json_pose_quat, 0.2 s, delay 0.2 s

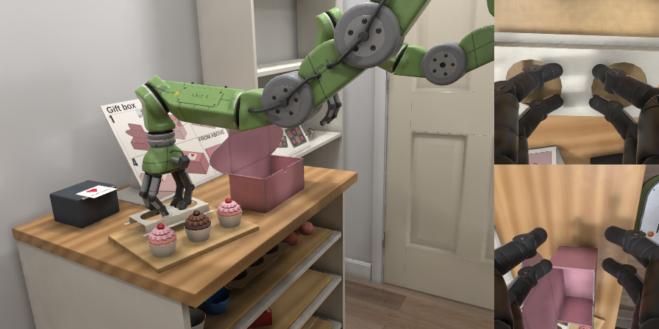R 486 -179 186, 21 1 -98, -98 0 -21, 55, tips 18 -36 147, 18 35 147, -18 35 147, -18 -35 147. L 617 296 52, 0 0 -100, 23 97 0, 27, tips 18 22 146, 18 -21 146, -18 -21 146, -18 21 146. Base. Camera -92 948 414, 57 -77 -28, -81 -58 -6
{"right": {"position": [0.486, -0.179, 0.186], "rotation": [0.080, -0.704, 0.702, -0.069], "gripper": 0.055, "thumb": [0.018, -0.036, 0.147], "index": [0.018, 0.035, 0.147], "middle": [-0.018, 0.035, 0.147], "ring": [-0.018, -0.035, 0.147]}, "left": {"position": [0.617, 0.296, 0.052], "rotation": [0.002, 0.115, 0.993, 0.002], "gripper": 0.027, "thumb": [0.018, 0.022, 0.146], "index": [0.018, -0.021, 0.146], "middle": [-0.018, -0.021, 0.146], "ring": [-0.018, 0.021, 0.146]}, "base": [0.000, 0.000, 0.000]}

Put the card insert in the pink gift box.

{"right": {"position": [0.485, -0.179, 0.186], "rotation": [0.081, -0.703, 0.703, -0.069], "index": [0.018, 0.036, 0.147], "middle": [-0.018, 0.036, 0.147], "ring": [-0.018, -0.036, 0.147]}, "left": {"position": [0.552, 0.297, 0.110], "rotation": [-0.001, 0.049, 0.999, -0.002], "gripper": 0.012, "thumb": [0.018, 0.018, 0.146], "index": [0.018, -0.016, 0.145], "middle": [-0.018, -0.016, 0.145], "ring": [-0.018, 0.016, 0.145]}}
